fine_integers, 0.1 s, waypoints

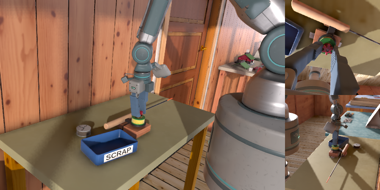R 475 -10 92, 0 -14 -99, 4 -99 14, 29. Camera 1 755 466, 50 -80 -32, -82 -56 11
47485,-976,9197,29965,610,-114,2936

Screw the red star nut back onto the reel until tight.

46668,-690,9330,28816,-8489,-705,0
